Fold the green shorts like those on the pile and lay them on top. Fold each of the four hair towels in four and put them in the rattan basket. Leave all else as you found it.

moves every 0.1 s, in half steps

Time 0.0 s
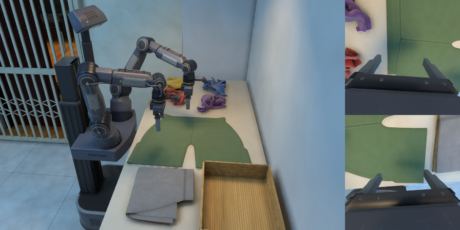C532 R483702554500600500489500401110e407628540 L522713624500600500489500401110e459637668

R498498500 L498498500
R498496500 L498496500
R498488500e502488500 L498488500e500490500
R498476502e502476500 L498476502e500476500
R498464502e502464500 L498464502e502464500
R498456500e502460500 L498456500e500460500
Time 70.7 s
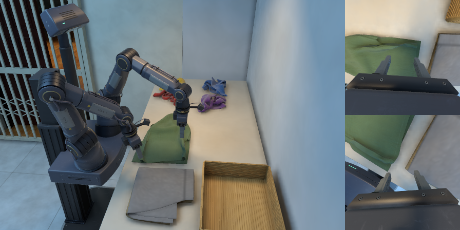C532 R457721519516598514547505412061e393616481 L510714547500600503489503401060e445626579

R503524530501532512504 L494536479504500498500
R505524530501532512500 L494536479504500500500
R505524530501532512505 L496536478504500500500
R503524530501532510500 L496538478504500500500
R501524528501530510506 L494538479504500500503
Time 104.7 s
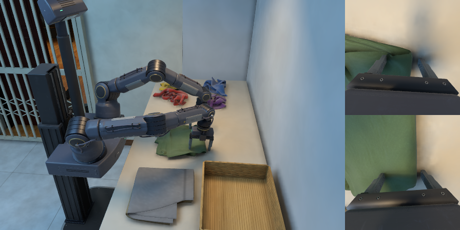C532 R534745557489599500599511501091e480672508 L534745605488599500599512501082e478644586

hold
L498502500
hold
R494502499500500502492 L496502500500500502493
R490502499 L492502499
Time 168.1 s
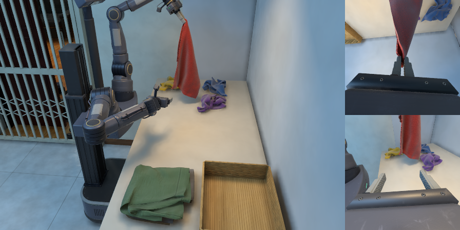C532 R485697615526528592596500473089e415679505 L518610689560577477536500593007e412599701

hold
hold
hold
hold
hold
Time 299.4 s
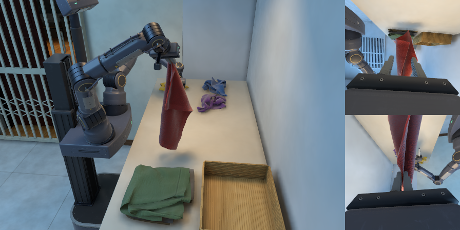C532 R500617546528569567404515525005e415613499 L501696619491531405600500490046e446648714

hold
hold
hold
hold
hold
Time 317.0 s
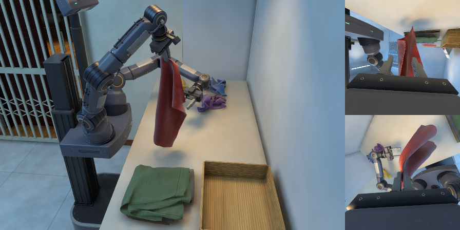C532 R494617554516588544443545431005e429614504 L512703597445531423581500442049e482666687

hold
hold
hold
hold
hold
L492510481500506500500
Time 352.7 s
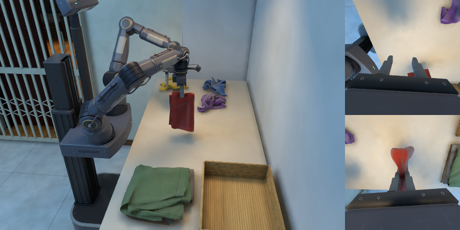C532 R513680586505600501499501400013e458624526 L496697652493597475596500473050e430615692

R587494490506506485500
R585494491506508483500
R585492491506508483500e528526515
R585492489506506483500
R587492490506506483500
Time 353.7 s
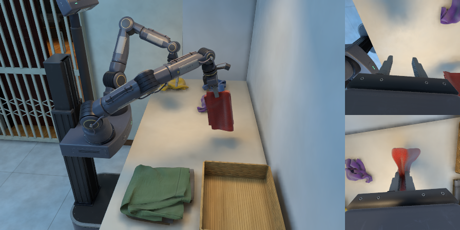C532 R558677581531595509491513401012e472638540 L496697652493597475596500473050e430615692

R532496496
hold
R496496496502500498500 L498498498
hold
hold
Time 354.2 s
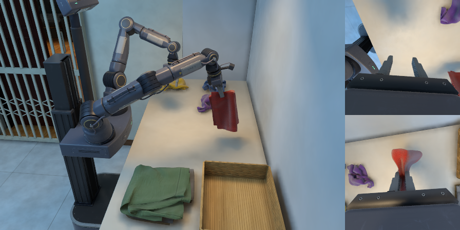C532 R563676580535593510490514401012e473640542 L496697652493597475596500473050e430615692

hold
hold
R496498500
hold
hold
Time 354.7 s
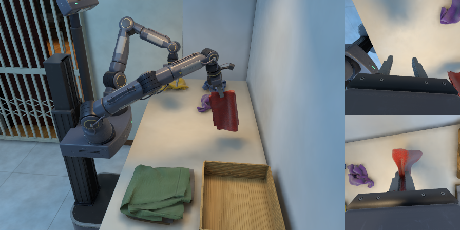C532 R563676581534593510490514401012e473639542 L497697652493597475596500473050e430615692

hold
hold
B500496500
B500487500
B500473500
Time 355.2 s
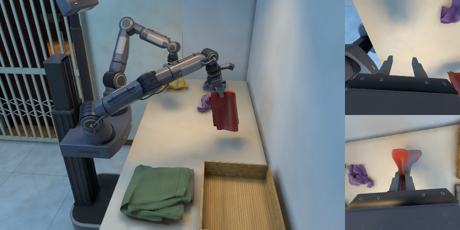C532 R562676580534593509490513401012e473639540 L496697651493597475596500473050e430615690

L497496492500500500500 B500459500
L497496492 B500449500
B500441500
B500437500
B500433500
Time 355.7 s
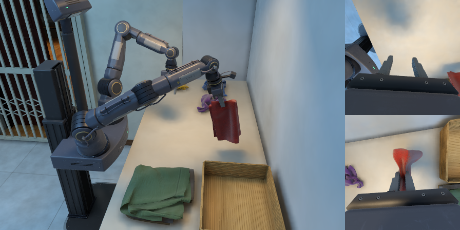C532 R560676553534593510491514401012e470639513 L494697624493597475596500473050e428615664

B500436500
B500440500
B500448500
B500457500
B500469500
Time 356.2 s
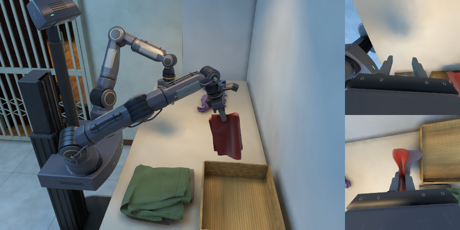C532 R557676523534593510490514401012e468639485 L491696594493597475596500473050e425615635

B500483500
hold
hold
hold
hold
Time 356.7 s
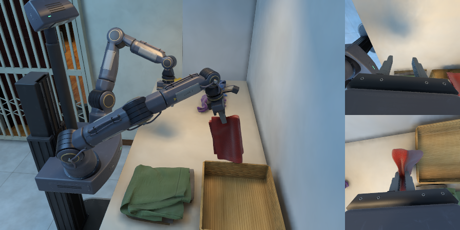C532 R556676520534593510491514401012e467639481 L490697591493597475596500473050e424615631

hold
hold
hold
hold
hold
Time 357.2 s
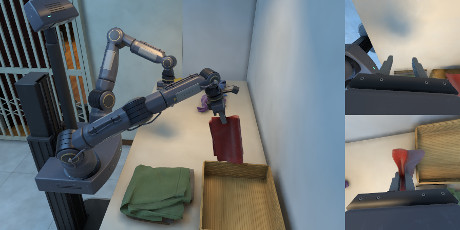C532 R556676519534593510490514401012e467639480 L490697590493597475596500473050e424615631

hold
hold
hold
hold
hold
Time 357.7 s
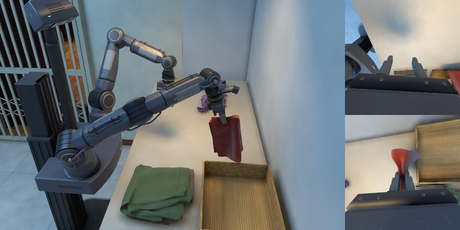C532 R556676519534593510490514401012e467639480 L490697590493597475596500473050e424615631

hold
hold
hold
hold
hold
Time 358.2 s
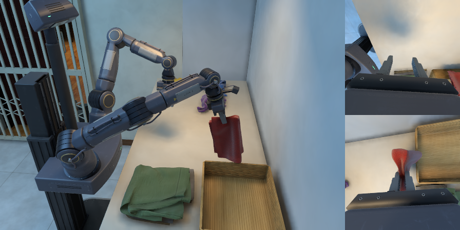C532 R556676519534593510490514401012e467639480 L490697590493597475596500473050e424615631

hold
hold
hold
hold
hold
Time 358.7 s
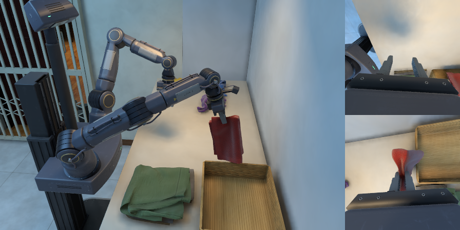C532 R556676519534593510490514401012e467639480 L490697590493597475596500473050e424615631

hold
hold
hold
hold
hold
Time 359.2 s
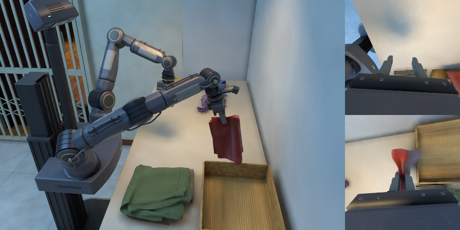C532 R556676519534593510490514401012e467639480 L490697590493597475596500473050e424615631

hold
hold
hold
hold
hold
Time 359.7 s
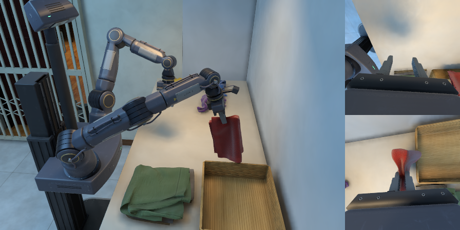C532 R556676519534593510490514401012e467639480 L490697590493597475596500473050e424615631

hold
hold
hold
hold
hold
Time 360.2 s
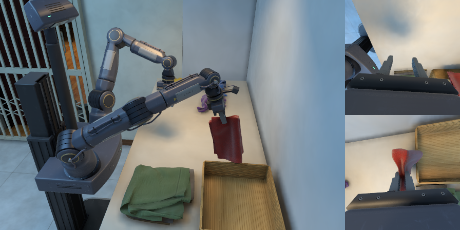C532 R556676519534593510490514401012e467639480 L490697590493597475596500473050e424615631

hold
hold
hold
hold
hold
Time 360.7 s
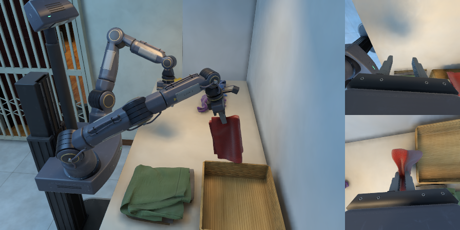C532 R556676519534593510490514401012e467639480 L490697590493597475596500473050e424615631

hold
hold
hold
hold
hold
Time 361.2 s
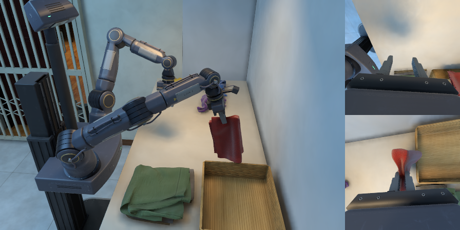C532 R556676519534593510490514401012e467639480 L490697590493597475596500473050e424615631

hold
hold
hold
R502506520504500502500
R509512541509500505500
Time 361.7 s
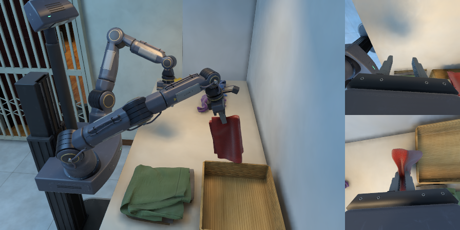C532 R557677520534593511491515402012e468640482 L490696590493597475596500473050e424615631

R512518551511500507500
R511520547513500507500
R507530529519500504500
R501542510522500502500
R499548494526500501500
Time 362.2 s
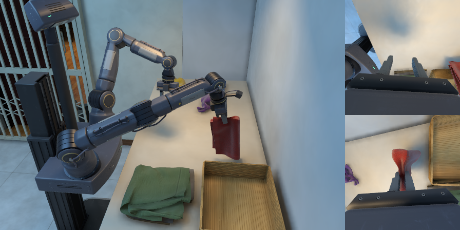C532 R560684530529593522490526404012e471648488 L490697590493597475596500473050e424615631

R495544492526498501500
R493532475524498501500
R491520453523498504500
R491512439523498504500
R491514439522498502500
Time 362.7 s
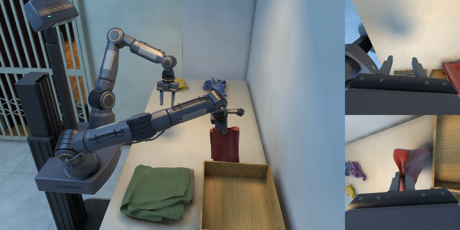C532 R558693522526587541491545411012e471650468 L490697590493597475596500473050e424615631

R494510442518498500500e493524432
R496508448512498499500
R497508452510500499500
R498506450512500499500
R497506450512500499500
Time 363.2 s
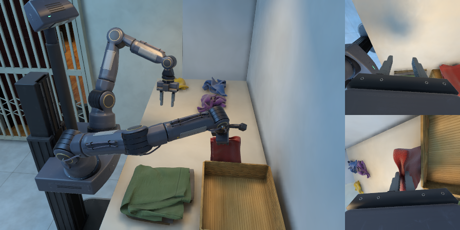C532 R558695508527581551492555417012e468654453 L490697590493597475596500473050e424615631

R497508450510500499500
R496510448510500499500
R496514446508500501500
R496518442508500499500
R496518444508500499500
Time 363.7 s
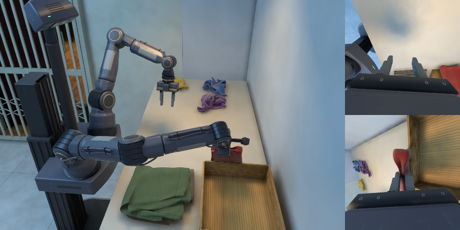C532 R557699495527577557492561421012e465658444 L490697590493597475596500473050e424615631

R498518442508500499500
R496516448506500499500
R498510464504500500500
hold
hold
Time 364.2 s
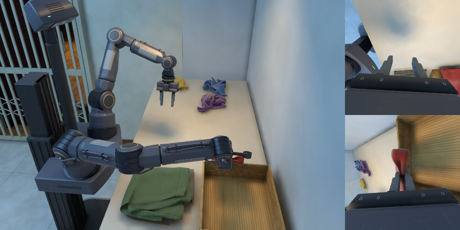C532 R557703484527575560492564424012e463662440 L490696590493597475596500473050e424615631

hold
hold
hold
hold
hold
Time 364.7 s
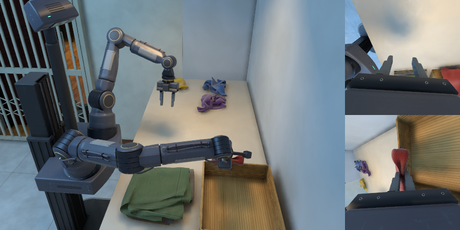C532 R557703485527575560492564424012e463662440 L490697590493597475596500473050e424615631

hold
hold
hold
hold
hold
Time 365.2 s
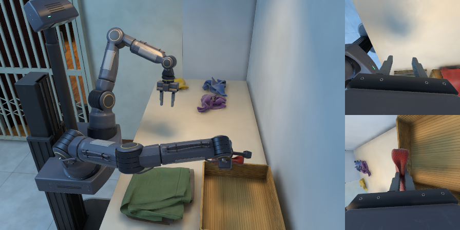C532 R557703485527575560492564424012e463662440 L490697590493597475596500473050e424615631

hold
hold
hold
R496510480
R494522460
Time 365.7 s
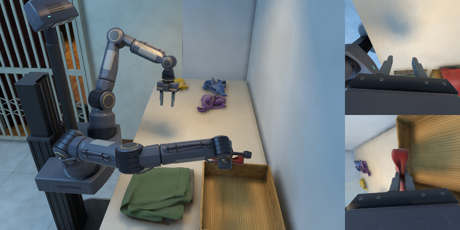C532 R557703484527575560492564423012e463662439 L490697590493597475596500473050e424615631

R494530448
R495528452
R495528452e498530486
R495528452
R495532456498500500500
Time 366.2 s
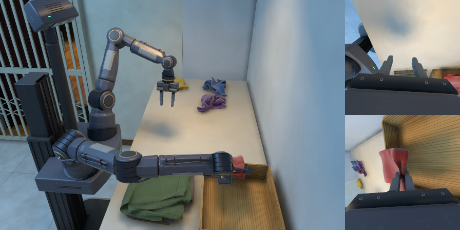C532 R556711471527575560492564424012e462668435 L490697590493597475596500473050e424615631

R494536460492498503500
R494540464490498503500
R494538466488498503500
R494538464488498503500
R494538464488498503500
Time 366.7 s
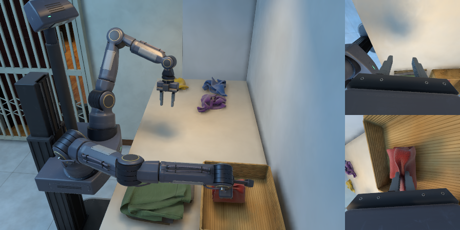C532 R555721461524581554492557418012e463671436 L490696590493597475596500473050e424615631

R494542464483498506500
R494542464477498507500
R494542466473498507500
R494544464471498507500
R495536470473498507500
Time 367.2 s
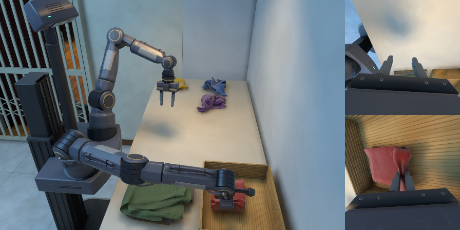C532 R555733452518591538491540409012e466674440 L490696590493597475596500473050e424615631

R495530472475498507500
R495526476475498507500
R496524478477498507500
R497514488484500504500
R497504494492500501500
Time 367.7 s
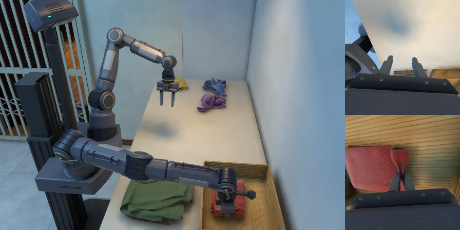C532 R554740446513597521490522403012e469675445 L490697590493597475596500473050e424615631

hold
hold
R498500500498500500512
hold
hold
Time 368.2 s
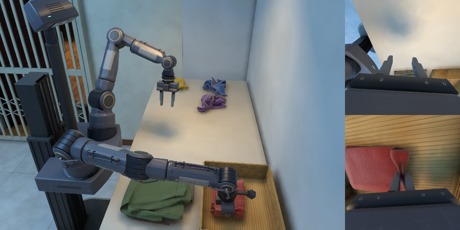C532 R554740446513597520490521403012e469675445 L490697590493597475596500473050e424615631

hold
hold
hold
R498498500500500500508
R498498496
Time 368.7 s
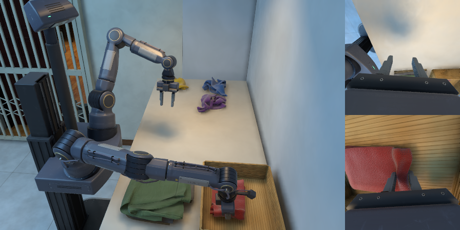C532 R554740446512597519490521403032e469675445 L490696590493597475596500473050e424615631

R495500492500500500508
R495502490
R497500490500500500508
R497500492
R497500492500500498504
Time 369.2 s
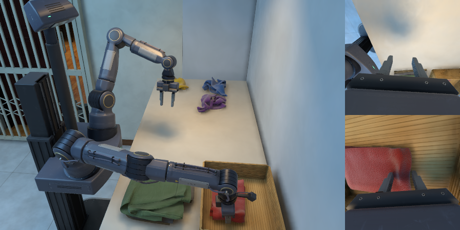C532 R554740444512597519490521403052e469676445 L490696590493597475596500473050e424615631

R495502490
R495500490
R497500490
R497500492
hold
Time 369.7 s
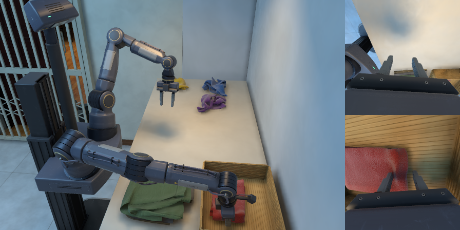C532 R554741442513597519490521403052e469676445 L490696590493597475596500473050e424615631

R498496498
R498484498
R496468500
R496446502
R497432506
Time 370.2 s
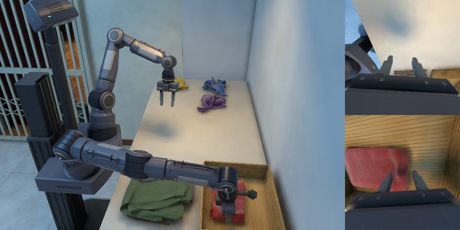C532 R554733441513597519490520403052e469673444 L490696590493597475596500473050e424615631

R499418512
R498410520
R494418537496500498500
R488432552490500497500e474440485
R483446560485500496500
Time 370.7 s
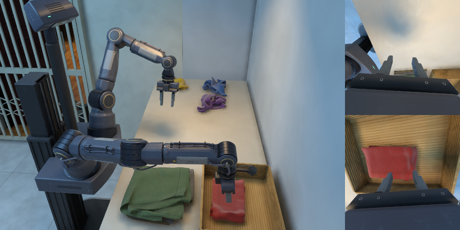C532 R553714450514598515490516402052e466661445 L490696590493597475596500473050e424615631

R483444564485500494500
R483444566485502494500
R485442564485502494500
R485442564485500494500
R484446560485500496500
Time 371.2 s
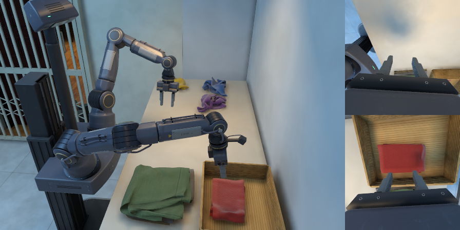C532 R549700467520598501490503401052e461645448 L490697590493597475596500473050e424615631

R488464540492500497500
hold
R498498500
R498498500500500500500
R498498500
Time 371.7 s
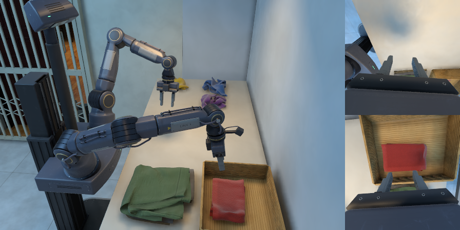C532 R548696471521598498490500401052e460641451 L490697590493597475596500473050e424615631

B500501500
B500505500
B500515500
B500527500
B500539500
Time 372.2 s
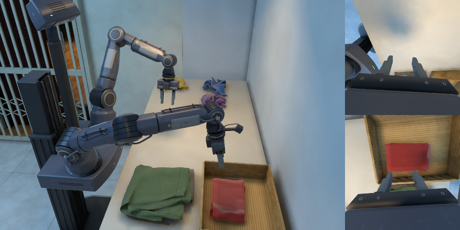C532 R549697477521598498490500401052e461641456 L491696597493597475596500473050e425615636

B500548500
B500557500
B500564500
B500568500
B500569500
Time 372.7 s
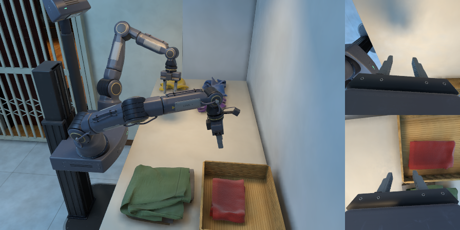C532 R552697509521598498490500401052e464641485 L494696629493597475596500473050e428615666

B500570500
B500566501
B500563501
B500555500
B500548500
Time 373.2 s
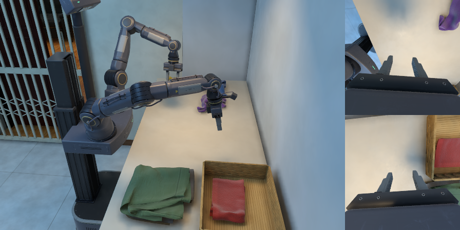C532 R555696541521598498490500400052e467641519 L497697661493597475596500473050e431615699

B500538500
B500526500
B500514500
hold
hold
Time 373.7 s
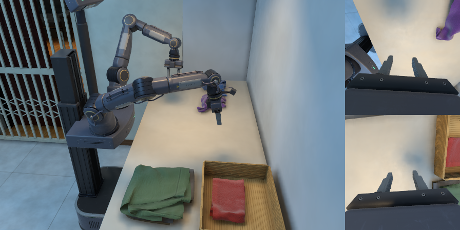C532 R556697551521598498490500400052e468641531 L498696670493597475596500473050e432615711

hold
hold
hold
hold
hold
R483500508509508507500 L509502507502508498500
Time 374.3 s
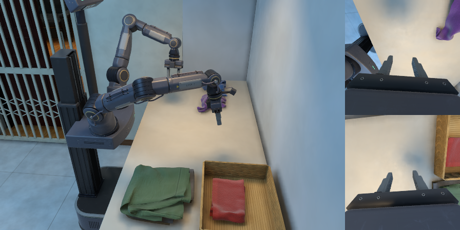C532 R556696551521598498490500400052e468641531 L498697670493597475596500473050e432615711

R468504518518518514500 L522504516502518498500
R462504522520522518500 L528506521502522496500
R462504524522522518500 L526506521504524496500
R462504522522522518500 L526506521504524496500
R460504521522522518500 L526506521504522496500
